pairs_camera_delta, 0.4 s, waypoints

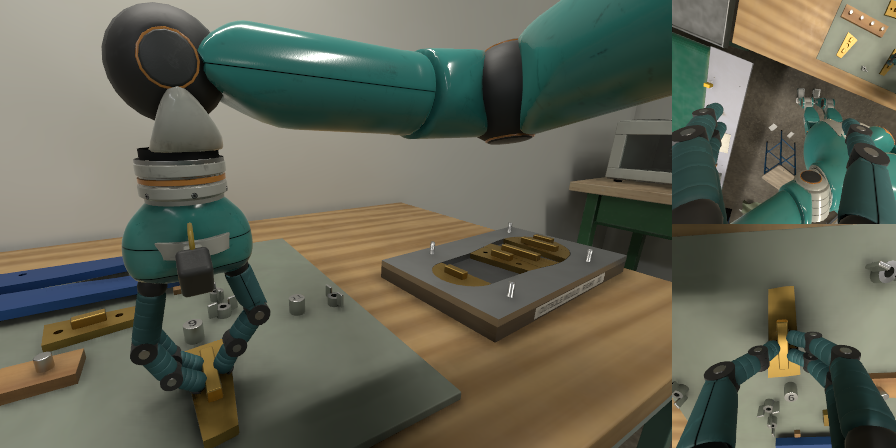R -111 121 281, 0 96 28, -88 13 -45, 6, tips 0 -13 144, 12 11 145, -12 10 146. L -387 -189 -238, 0 96 28, 70 -20 69, 126, tips 0 75 145, 12 -74 147, -12 -74 147. Base. Head -46 16. Camera 1069, 0 -96 -28

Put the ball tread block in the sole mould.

R: position x=+8 y=-54 z=-8 rotation rx=+0.1 ry=+0.0 rz=+0.1 grip=-6 thumb thumb_x=+0 thumb_y=+22 thumb_z=-11 index index_x=+0 index_y=-15 index_z=-7 middle middle_x=+0 middle_y=-19 middle_z=-9 | L: position x=+0 y=+0 z=+0 rotation rx=+0.1 ry=+0.0 rz=+0.0 | base forward=+0 left=+0 turn_left=+0.0
